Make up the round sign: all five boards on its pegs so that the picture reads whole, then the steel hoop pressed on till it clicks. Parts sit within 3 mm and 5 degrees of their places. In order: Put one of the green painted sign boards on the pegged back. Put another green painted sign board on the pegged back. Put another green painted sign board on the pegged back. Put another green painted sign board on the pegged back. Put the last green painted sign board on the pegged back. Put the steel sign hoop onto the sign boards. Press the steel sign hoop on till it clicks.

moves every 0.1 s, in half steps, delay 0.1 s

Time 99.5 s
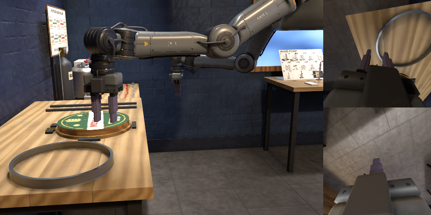C514 R523593681500600500519500598000e605544644 L462565462500600500403500523036e545513491

R500532500e500534500 L500532500e496528502
R502544500e500542500 L500544500e498540500
R502552500e502542500 L500550500e500540502
R500548500e500540500 L500548500e500540502
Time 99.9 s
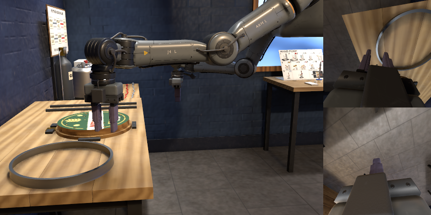C514 R523601681500600500519500598000e605550644 L462573462500600500403500523036e545518491

R500542500e500540500 L500542500e500540500
R498536500e500540500 L500536500e500540498
R500538500e500540500 L500538500e500540498
R500534500e500540500 L500534500e500540498
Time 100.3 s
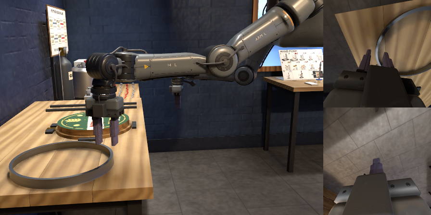C514 R523610681500600500519500598000e605559644 L462582462500600500403500523036e544527491

R500520500e500534498 L500522500e500534496
R500506500
hold
hold
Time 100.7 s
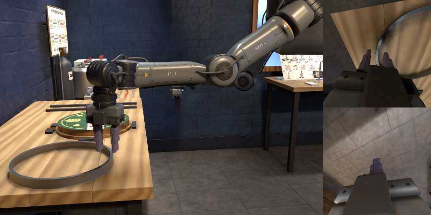C514 R523614681500600500519500598000e605566644 L462586462500600500403500523036e545534491

hold
hold
L502518504
L500534508
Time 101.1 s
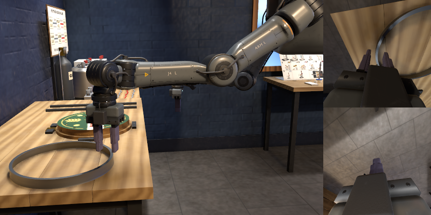C514 R523614681500600500519500598000e605566644 L462587462500600500403500523036e545534491

L500544508
L500544502
L500540500
L500530500
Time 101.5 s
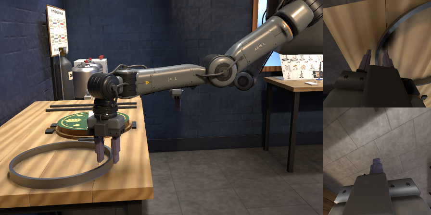C514 R523614681500600500519500598000e605566644 L462596463500600500403500523036e544534493

L500516500
hold
hold
hold
L500500500500500500464
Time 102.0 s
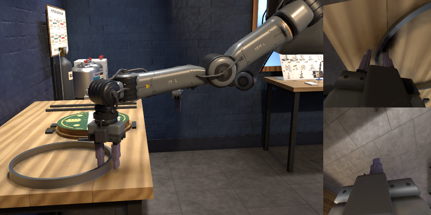C514 R523614681500600500519500598000e605566644 L462599463500600500403500523036e544534493

hold
hold
hold
hold
hold
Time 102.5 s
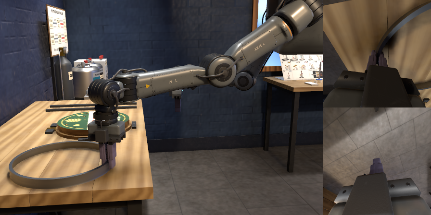C514 R523614681500600500519500598000e605566644 L462599463500600500403500523010e544534493

hold
hold
L498486500
L498462500
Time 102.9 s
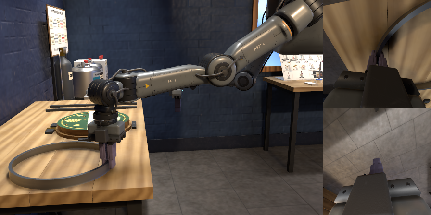C514 R523614681500600500519500598000e605566644 L462599463501600500403501523010e544534493

L496432502
L494410506
L495418528500504502500
L496450566500508502500
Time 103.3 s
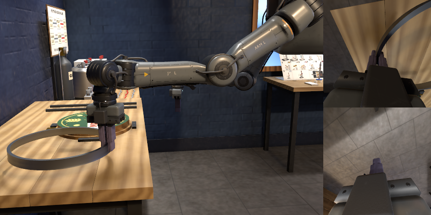C514 R523614681500600500519500598000e605566644 L462584464501600499403501524010e544534491

L497482594502510502500
L497498604502512502500
L495502602502512504500
L495502600502512504500
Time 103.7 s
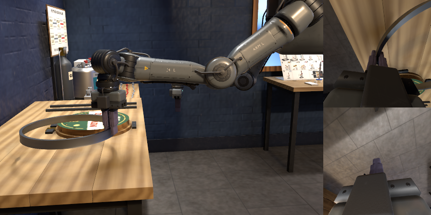C514 R523614682500600500519500598000e605566644 L462580485502600499405502532010e546537496

L497504602502512502500
L495504602502512502500
L495502602502512504500
L495502602502512504500
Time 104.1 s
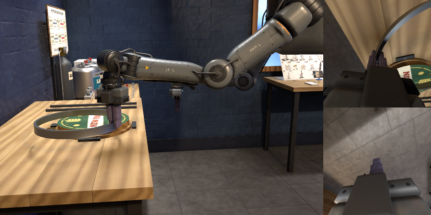C514 R523614681500600500519500598000e605566644 L462582508502600499408502540010e546539506

L495502602502512502500
L495502602502512502500
L495502600502512504500
L495504600502512504500
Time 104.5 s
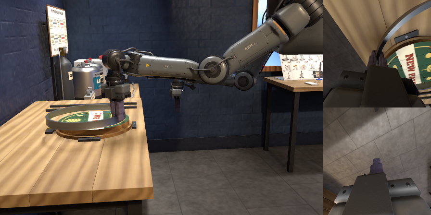C514 R523614681500600500519500598000e605566644 L461583530502600499413502548010e545537517

L495502586502510504500
L496498566502508504500
L497498538
L498498514
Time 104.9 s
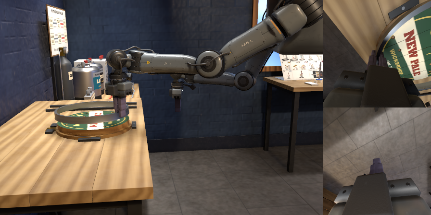C514 R523614682500600500519500598000e605566644 L461584547502600498416502554010e545533528

hold
L498498500504500504500
hold
hold
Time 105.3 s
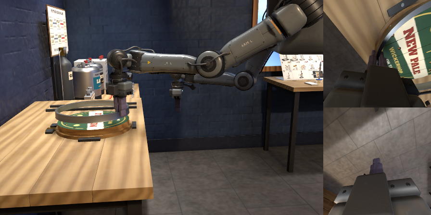C514 R523614681500600500519500598000e605566644 L461584548501600499416501554010e545533529

L496498500502500504500
L496496500
hold
hold
hold
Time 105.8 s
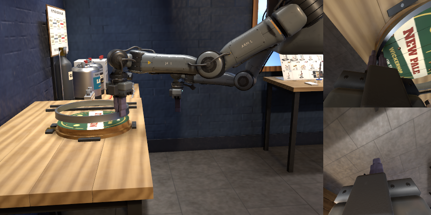C514 R523614681500600500519500598000e605566644 L461584548500600499416501554010e545534529

L496506504500500498500
L496514506496500496500
L496518506498500498500
L498522504
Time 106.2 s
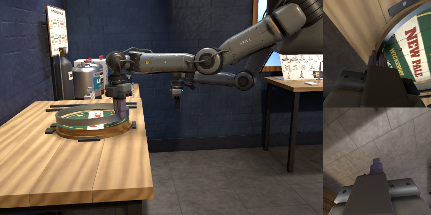C514 R523614681500600500519500598000e605566644 L461586549504600497416505554010e544531531

L500522500
L498520500
L496510502
L496500502
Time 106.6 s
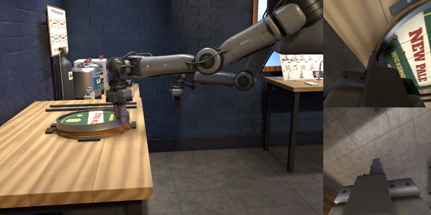C514 R523614681500600500519500598000e605566644 L461591549505600497416505554010e544530532

hold
hold
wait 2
L494498502
hold
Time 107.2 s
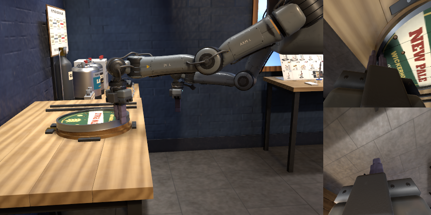C514 R523614681500600500519500598000e605566644 L461591549504600497416505554010e544530532

L494496502
hold
hold
L496498502500500500514
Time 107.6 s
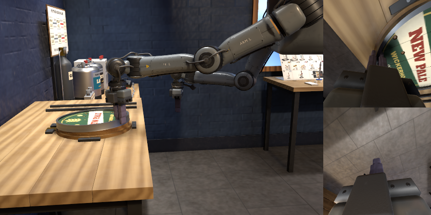C514 R523614681500600500519500598000e605566644 L461591549505600497416506554010e544529532

hold
hold
hold
L496498500502500504500
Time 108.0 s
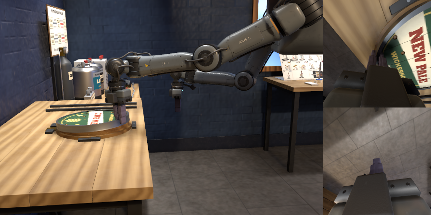C514 R523614681500600500519500598000e605566644 L461591549506600496416507554011e543528532

hold
R498498496 L500500500502500502500
R484486484500498504500 L494484500504502508500
R467470467498496510500 L488468498506508514500
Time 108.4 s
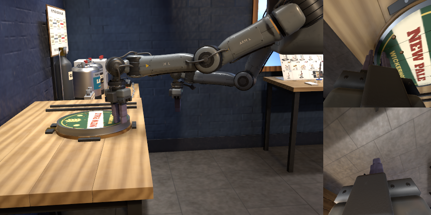C514 R523614681500600500519500598000e605566644 L460590549503600498416504555024e543529532

R452456446498494514500 L478472491505518518500
R444448436498492516500 L468488485503526520500
R440444432497492518500 L464496485499528520500
R438442434497492518500 L462498485499530522500
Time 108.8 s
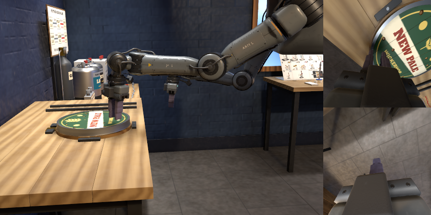C514 R512603669489599498513504599000e601565638 L455585547489599502426491567024e546535529

R436442434497492518500 L462498485497530522500
R438444432499492520500 L464498485495528522500
R436448430499492520500 L464498485495528522500
R434456428499492520500 L465498483495528522500
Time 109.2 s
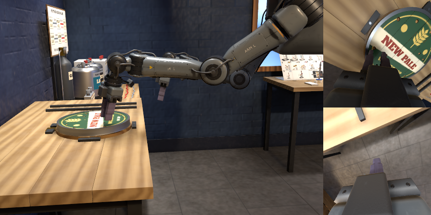C514 R497591654474597496506506600000e596562632 L446585544473596503445482582024e548538527

R430470426499492520500 L462496485493530524500
R428484422499492522500 L462496485491528524500
R428490420499490522500 L464496485489526524500
R428494420499490522500 L464496485489526524500
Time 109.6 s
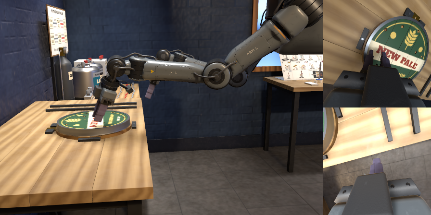C514 R481585637460591494499506600000e590559628 L438584540458591505468480593024e550541525

R426494420499492524500 L464496485489526522500
R426496420501492524500 L465496483487526524500
R426496420501492524500 L464496485485526524500
R428496422501492522500 L464496485485524524500
